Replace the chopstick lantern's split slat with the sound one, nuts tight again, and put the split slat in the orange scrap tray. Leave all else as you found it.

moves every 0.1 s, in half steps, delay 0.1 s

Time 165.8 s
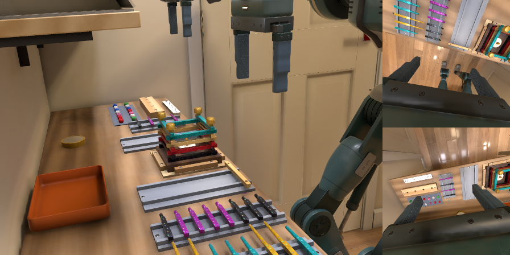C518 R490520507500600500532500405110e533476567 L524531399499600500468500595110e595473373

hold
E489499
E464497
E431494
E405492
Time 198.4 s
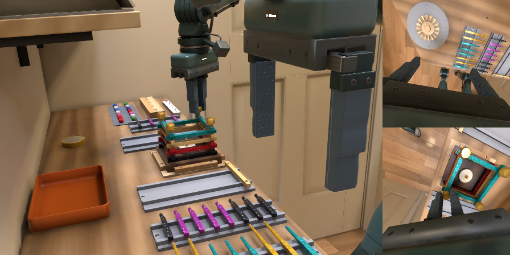C518 R499557453500600500446500416017e544487511 L519531326499600500472500596110e589473297

R500500500500376500500
R500498498500376500500
R500498498500384500500
R500500500500424500500e500494498
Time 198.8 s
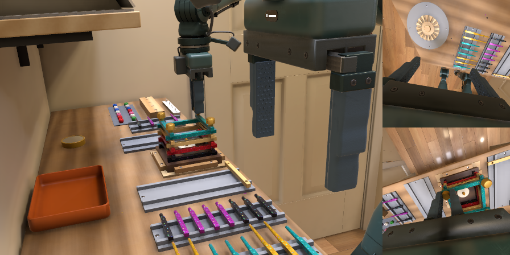C518 R499557453500600500531500405017e544488511 L519531326499600500472500596110e589473297

hold
R500500500500496500500
hold
hold
R500496500
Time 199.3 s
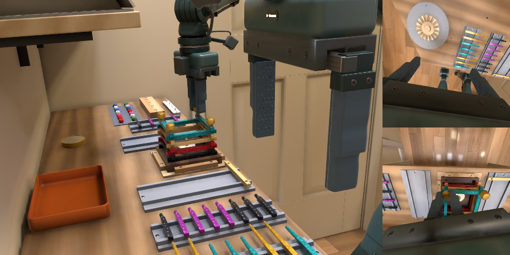C518 R499557453500600500552500414017e544487511 L519531326499600500472500596110e589473297

R500494500
hold
R502498500
hold
hold
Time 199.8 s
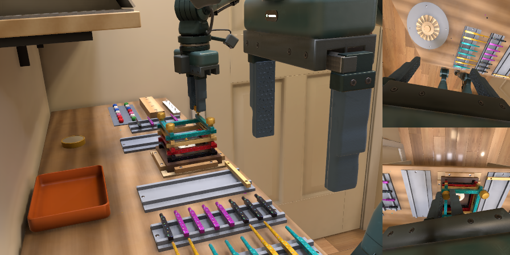C518 R499556453500600500551500414017e544487511 L519531326499600500472500596110e589473297

R499480494500512500500
R497462484500530500500
R493464463500560500500
R489482443500586500500
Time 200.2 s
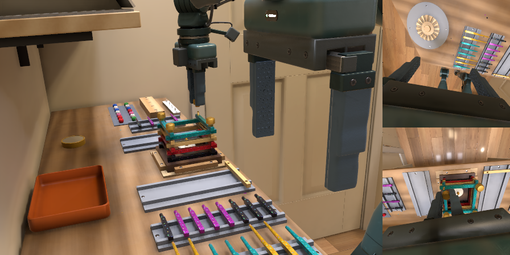C518 R499551451499600500538500407017e544485511 L519531326499600500472500596110e589473297

R486494431500600498500
R486498427500602500500
R486500429500602500500e469486437
R486500429500604502500
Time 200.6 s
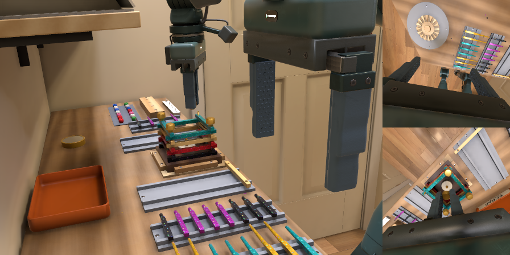C518 R496550437500600500469501405017e537484500 L519531326499600500472500596110e589473297

R484500428498604502500
R486500427498602500500
R486500429498602500500
R486500429500602502500
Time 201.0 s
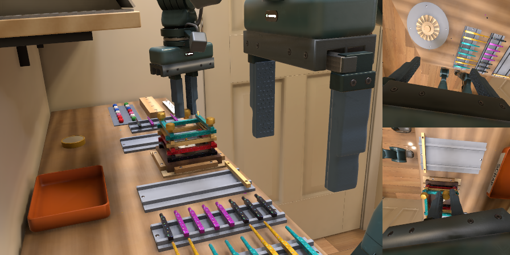C518 R493550422501600500412500452017e532482486 L519531326499600500472500596110e589473297

R486502429500602502500e488492427
R487506433500602500500
R489522445500604500500
R492544459500604500500
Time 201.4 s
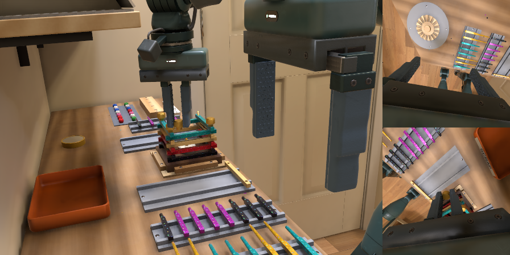C518 R490551407501600500403500525017e529481471 L519531326499600500472500596110e589473297

R496562478498604502500
R499568494498600502500
R500570500500594500500
R500568500500580500500e499522486
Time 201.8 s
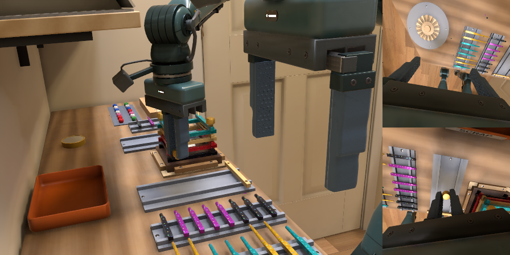C518 R489564404500600500445500584017e528486464 L519531326499600500472500596110e589473297

R502554500500548500500
R500536500
R500518500
R500508500
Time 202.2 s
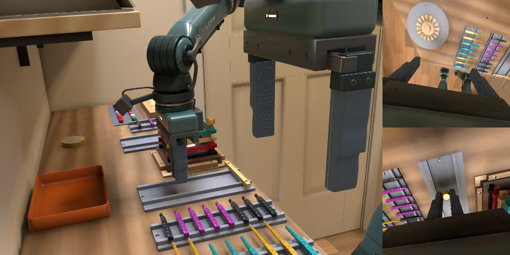C518 R489574403500600500472500596017e527491461 L519531326499600500472500596110e589473297

hold
hold
R500506502
R500514502
R500516502
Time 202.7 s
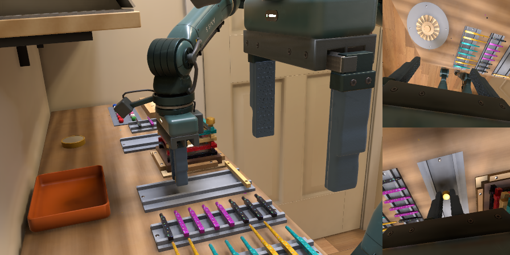C518 R489575403500600500471500596017e527492461 L519531326499600500472500596110e589473297

R500510500
R500506500
R500502500500500500510
hold
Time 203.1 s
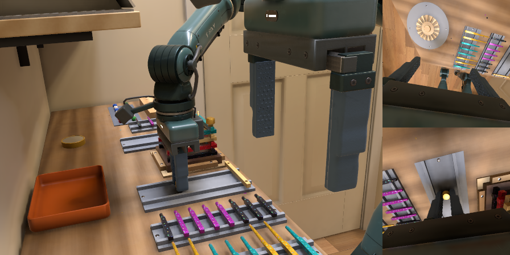C518 R489577404500600500471500596017e527493461 L519531326499600500472500596110e589473297

R500500500
hold
R500498500
R500482500
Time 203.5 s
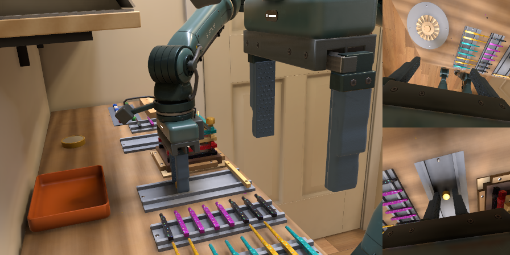C518 R489577404500600500471500596027e527493461 L519531326499600500472500596110e589473297

R500460500500508500500
R500440500500540500500
R500432500500574500500
R500426500502594500500
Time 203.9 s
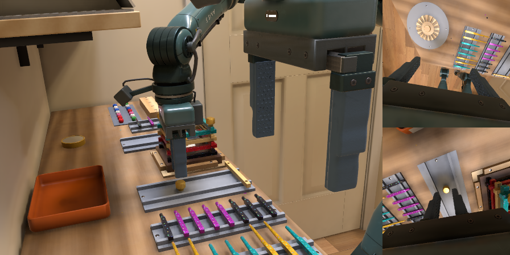C518 R489568404500600499490501599027e527489462 L519531326499600500472500596110e589473297

R498426502502598500500
R496432513500598500500
R495442527500598500500
R491464549500598500500e511460535
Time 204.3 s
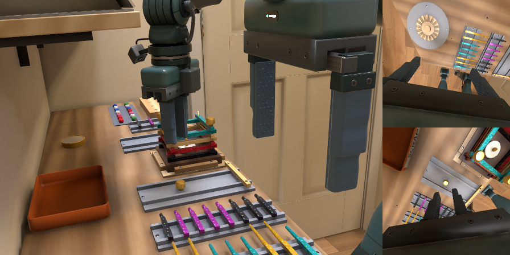C518 R489553405500600500557500582027e529479464 L519531326499600500472500596110e589473297

R488486565500598500500e508472543
R488498574500598500500e508484549
R488504572500596500500e509488547
R490516561500582500500e507496537
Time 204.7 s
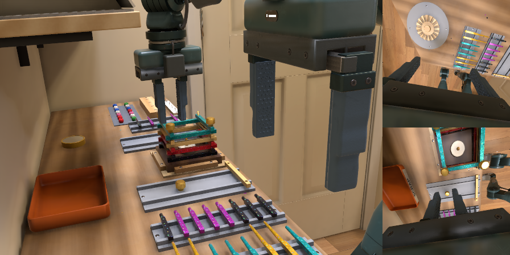C518 R487550419500600500597500525027e531473473 L519531326499600500472500596110e589473297

R491528549500564500500e501518535
R496534529502536500500e496528521
R498532513e495522507
R500518500500502500500e498510498
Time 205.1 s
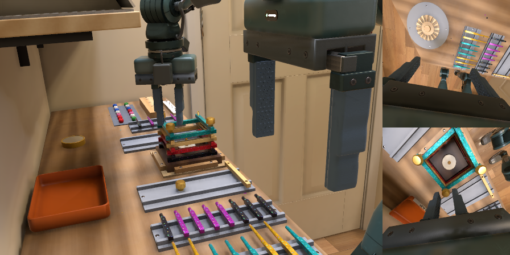C518 R485556427500600500599500486027e531475480 L519531326499600500472500596110e589473297

hold
hold
hold
R500500500500506500482
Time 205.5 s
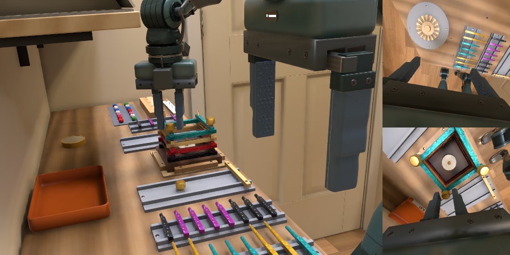C518 R485557427500600500599500486027e531477480 L519531326499600500472500596110e589473297

R498500500500504500500
R498498500500460500500
R500498500500410500500
R500498500500382500500
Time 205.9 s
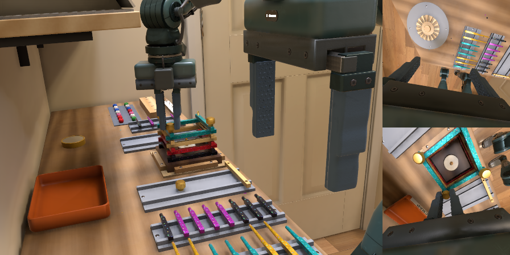C518 R485557427500600500600500504017e531477480 L519531326499600500472500596110e589473297

R500498500500376500500
R500498500500374498500
R500500500500374498500e498508502
R500500500500376500500
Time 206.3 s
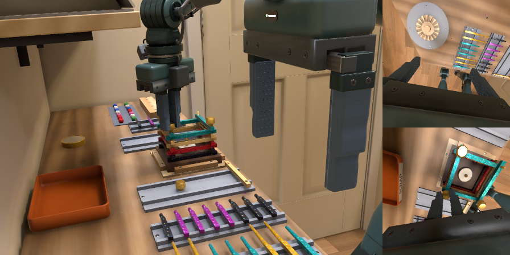C518 R485557427500600500559500581017e531481482 L519531326499600500472500596110e589473297

R500498500500378500500
R500498500500376500500
R500498500500376500500
R500498500500376500500
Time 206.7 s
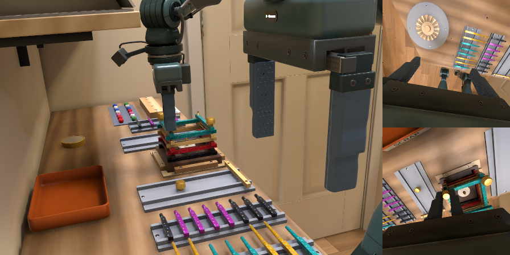C518 R485557427500600500475500597017e531483483 L519531326499600500472500596110e589473297

R500498500500374500500e501506504
R500500500500374500500
R502500500500378500500
R500498500500376500500
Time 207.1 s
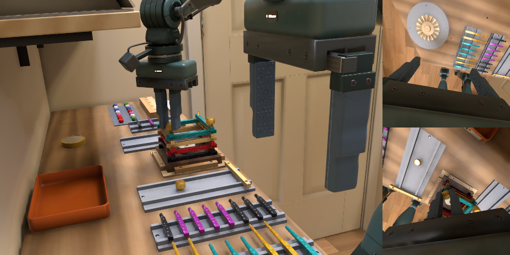C518 R485557427500600500408500540017e530485484 L519531326499600500472500596110e589473297

R500498500500376500500e500502502
R500498500500376500500
R502500498500376500500
R500500500500374498500
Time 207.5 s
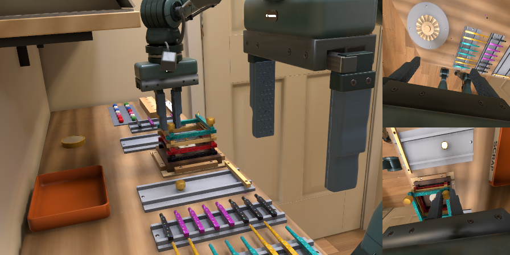C518 R485557428500600500411500454017e531486484 L519531326499600500472500596110e589473297

R500500500500376498500
R500498500500376500500
R500498500500376500500e500500500
R500498500500376500500
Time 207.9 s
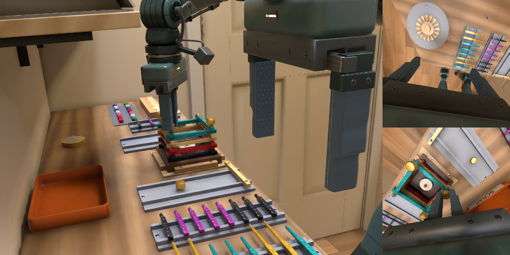C518 R485557428500600500482500402017e530488485 L519531326499600500472500596110e589473297

R500500498500392500510
R502500500500476500500
R502498500500566500500
R500500500500612500500
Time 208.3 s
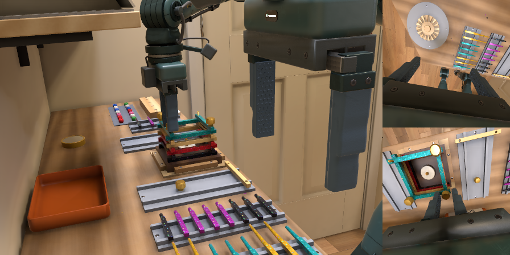C518 R485557427500600500524500403027e530489485 L519531326499600500472500596110e589473297

R500500500500622500500e499488494
R500500500500624500500
R500500500500622500500
R500500500500624500500
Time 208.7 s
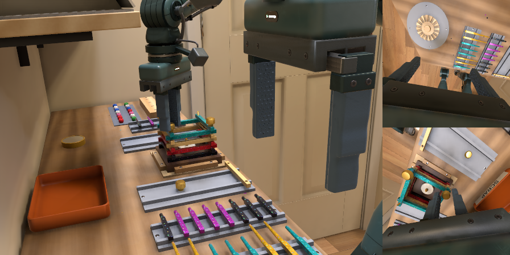C518 R485557427500600500441500419027e530487485 L519531326499600500472500596110e589473297

R500500500500624500500
R500500500500622500500e499492496
R500500500500624500500
R500500500500624500500
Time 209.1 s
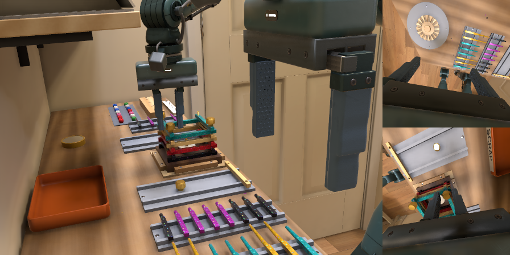C518 R485557427500600500400500496027e530486484 L519531326499600500472500596110e589473297

R500500500500624500500e502488498
R500500500500624500500
R500498500500624500500
R500500500500622500500
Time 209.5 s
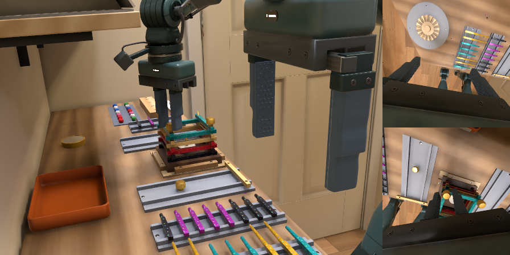C518 R485557427500600500435500576027e531484484 L519531326499600500472500596110e589473297

R500500500500620500500
R500500500500622500500e500482492
R500500500502622500500
R500500500502624500500
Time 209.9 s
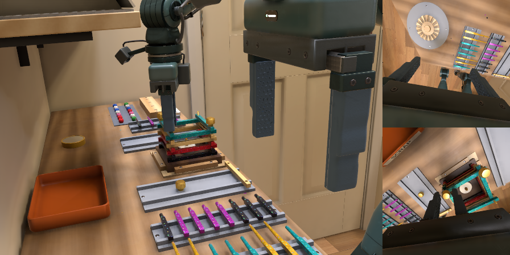C518 R485557427500600500518500598027e531482483 L519531326499600500472500596110e589473297

R500500500500624502500
R500500500500622502500
R500500500500622500500
R500500500500622500500
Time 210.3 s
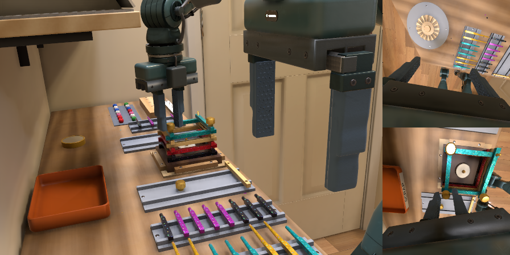C518 R485557427500600500588500548027e531479482 L519531326499600500472500596110e589473297

R500500502500616500484
R500500500500578500500e503486493
R500500500500536500500
R500500500500510500500
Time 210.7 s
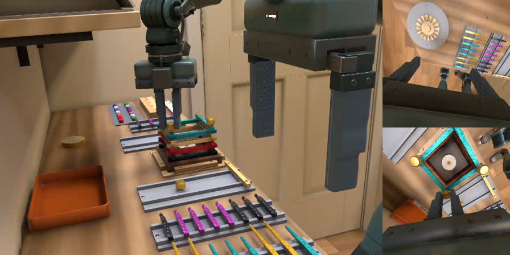C518 R485557427500600500598500482017e531477480 L519531326499600500472500596110e589473297

hold
R500500500500500500492
hold
R500500500500492500500
R500500500500450500500
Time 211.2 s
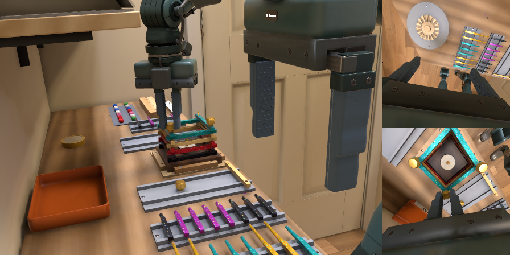C518 R485557427500600500598500480017e531476480 L519531326499600500472500596110e589473297

R500500500500404500500
R500500500500380500500
R500500500500378500500
R500500500500376500500
